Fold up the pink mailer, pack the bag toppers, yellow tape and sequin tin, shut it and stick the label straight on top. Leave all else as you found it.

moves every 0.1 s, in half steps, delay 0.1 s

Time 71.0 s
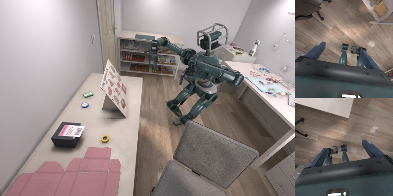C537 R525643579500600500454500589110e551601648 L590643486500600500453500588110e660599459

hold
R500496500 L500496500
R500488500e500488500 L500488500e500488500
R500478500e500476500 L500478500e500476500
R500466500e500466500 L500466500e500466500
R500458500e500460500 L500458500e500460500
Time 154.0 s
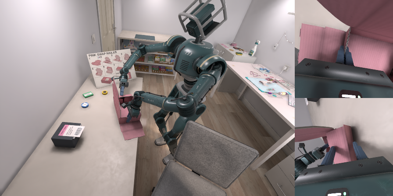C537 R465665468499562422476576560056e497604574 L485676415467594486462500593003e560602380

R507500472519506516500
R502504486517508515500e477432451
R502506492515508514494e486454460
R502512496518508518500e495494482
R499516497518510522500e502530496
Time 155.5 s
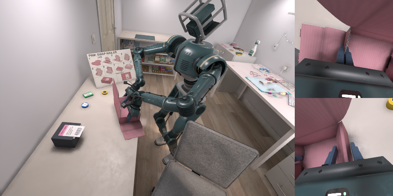C537 R466675463438571466463511592042e492603549 L485676415468594487463500593003e560602380

R501522498523502509494
R501508498509504504500
R498494504499504502482
R494490513
R494488513496502503490
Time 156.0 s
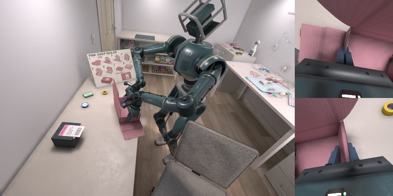C537 R466674463436573474462500593026e491601543 L485676415467594487463500593003e560602380

R491494514499502502490
R492500512501500503490
R496502509501500503490
R497506505
R499514502501500503495
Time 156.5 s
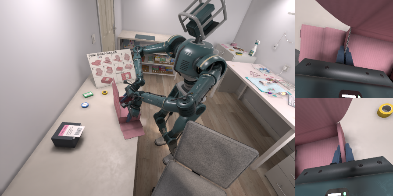C537 R465674466436573474463501593011e491600547 L485676416467594488464499593003e560602380

R500516500
hold
hold
R501522498502500501500
R501528498507500503500
R502534501511500505500e503510475
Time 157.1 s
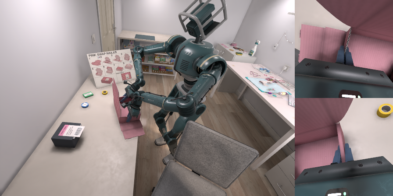C537 R465674466435572475463499593009e491601546 L485676416467594487464500593002e560602380

R502536501517500506500
R503538499522500506500
R503538499523502507504
R503538499525504508500
R503538499522504506510
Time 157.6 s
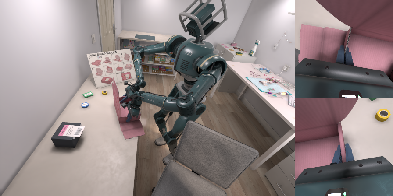C537 R464674467432571480462489592012e491600542 L485676416467594487464500593002e560602380

R503536499511504501507
R501526498494506499500
R501528498487506500500
R498530499490504502500
R499532502500504504500
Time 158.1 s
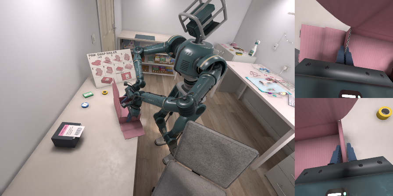C537 R465676466435573480461491592020e491601543 L485676416467594487464500593002e560602380

R498534504507504508500
hold
R497532501501502507488
R498520499488504503500e504514506
R498508499479504499500e501508521
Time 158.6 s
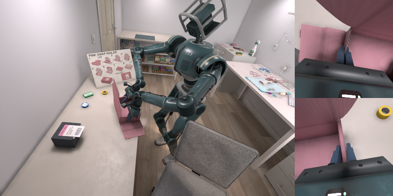C537 R465676466435574481462490592016e491601542 L485676416467594487464500593002e560602380

R499504497483500503500
hold
hold
R498506499497498507497
L497504501501500498522
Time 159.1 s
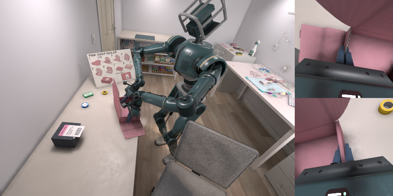C537 R465676466437574476464500593010e491601545 L485676416467594487463500593002e560602380

L499496502
L500480504
L510452507e503472488
L521432503500500500531
L532432480501500498500
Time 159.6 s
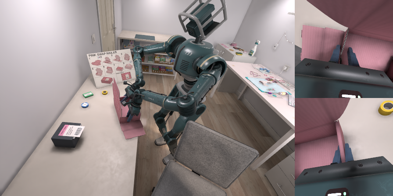C537 R465675466437573475463500593009e491601546 L486671417468594487464500593024e560599379

L537444451503498495500
L538468421503498493500
L538492401503500490500
L537504394502500492500e567482468
L536514397503500493500
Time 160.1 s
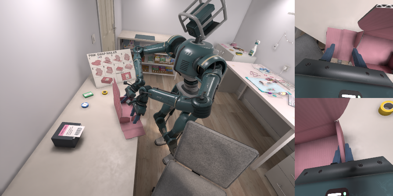C537 R465675466437573475463500593009e491601546 L496659401472595489463500593055e574592369

L532536411
L528560427
L522570440499500497500
L519570451
L510564474
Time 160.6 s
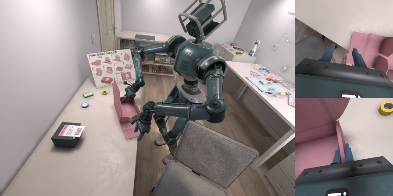C537 R465675466437573475463500593009e491601546 L504670379476597491463500593055e586593365

L503552490
L498528499
hold
L500514500
hold
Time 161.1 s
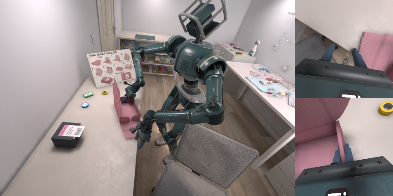C537 R465675466436573474463500593009e491601546 L506679375476597491463499593055e587597366

L500512500498500499500
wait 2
L498510508498498499500
L497506516498496499500
L493506523e485498504
L492504525
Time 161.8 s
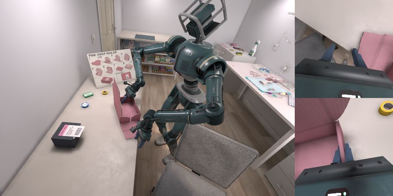C537 R465675466437573475463500593009e491601546 L506679376475596490462500592054e587597366

L492496521
L496486513
L493478514505502503500
L492474516513502504500
L491478523524502509500
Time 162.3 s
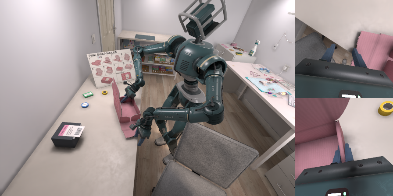C537 R465675466437573475463500593009e491601546 L505676378475596491461498592054e586596366

L490480531533502514500
L486484540541502515500
L481486549543502516500
L475492557545502517500
L470492559545502517500
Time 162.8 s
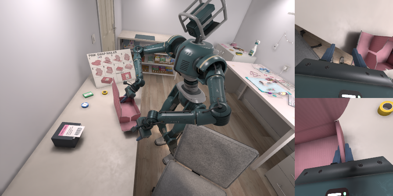C537 R465675467437573475463500593009e491601546 L502671386463590522464464586055e592596364

L469488556544500519500
L469488556542500518500
L467490555537500515500
L467490555532500513500e488528512
L467490555523498511500e483522512
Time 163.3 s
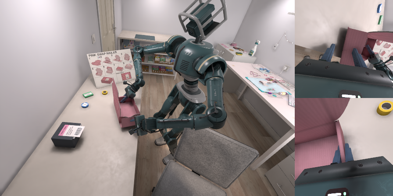C537 R465675467437574476464500593009e491601546 L494668401450569553473430566055e592604366

L468490553514496509500e482514509
L470490554505496504500
L469488552497496501500
L473492543487494498500
L478496536479494499500
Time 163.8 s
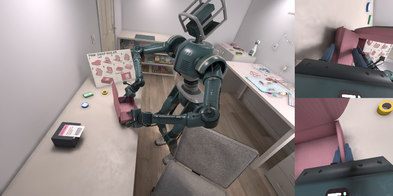C537 R465675467437574476464500593009e491601546 L486665415445562556475424560055e586607369

L483500525471492500500
L487506518467490500494
L492512507466488501500
L496518503465488503490
L499524502463488504500
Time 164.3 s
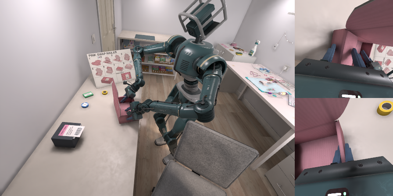C537 R465675467437574476464500593009e491601546 L483666419441575530469444577046e577597369

L499528502461490508500
L499536502459490511500e479538521
L499538502459488516500
L499536502465490512500
L499536502471496504500
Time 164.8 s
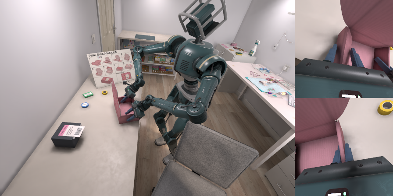C537 R465676467437574476464500593009e491601546 L483672419431571491463475590042e572608375

L499534502475500497500
L499532502476500491500
L500532500475498488500
L497528501474498490494
L496516503482498496500
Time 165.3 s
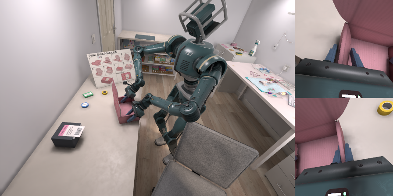C537 R465676467437574476464500593009e491601546 L483675419435573477463497593042e566609379

L497500501496496500482e493500505
L501494494501496503500e505494494
L503490493502500505490e509494491
L504492491500500504490
L503498488498500504490
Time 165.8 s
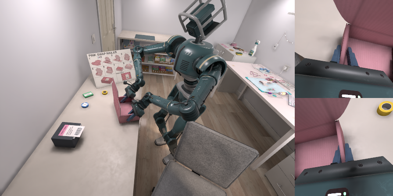C537 R465675467436573475464500593009e491601546 L484673417436573474461499592018e565607379

L503502490497502501492
L501506494
L499510497499500502497
L500514500
L500516500
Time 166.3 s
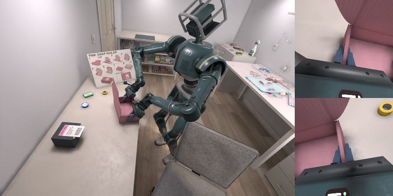C537 R465675466436573475463500593009e491601546 L484674416436572473461500592009e566608378

hold
L500516500500502500500
hold
hold
L500520500497500501500
L500526500494500499500
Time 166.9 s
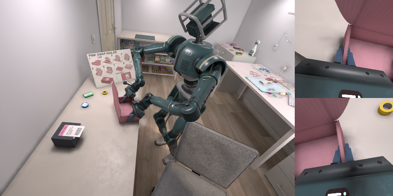C537 R465675466437573475463500593009e491601546 L484674416436572473462500592009e566608378

L501532498488502497500
L501536498483502494500
L503538499479500492500
L502538501477498491504
L502538501476496491500
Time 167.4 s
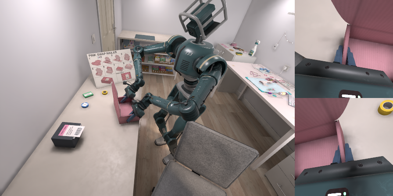C537 R465676466438574476463500593009e491601546 L484674416437572470463507593011e564608379

L502536501476496491510
L502534501486494493507
L499528502503494504500e497510507
L500528500509494509500
L501530498509494509500
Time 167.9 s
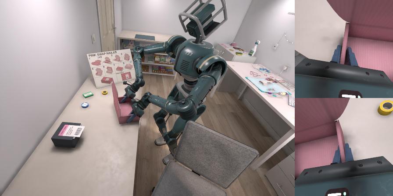C537 R465676467437574475463500593009e491601546 L484675416440573467465513593020e562608381

L500534496500496504500
L501536494490496502500
L501536494488496501500
hold
L500524496503496508500
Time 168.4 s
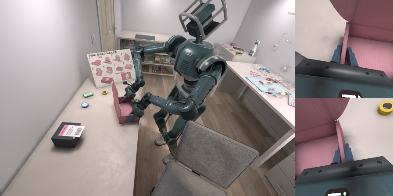C537 R465675467437574475464500593009e491601546 L484675416440573468464510593020e563608380

L499510497515496514500
L500506496514496513500
hold
hold
L501510494
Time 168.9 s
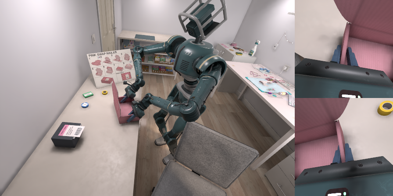C537 R465675467437573475463500593009e491601546 L484675417437573474463500593020e566608378

R499508497498500504509
R497508496498498504500
R497510496498496504512 L503512495499500502506
R496502498499498502500 L504504495500500500500
R496492498501500498500 L504494495502500496500
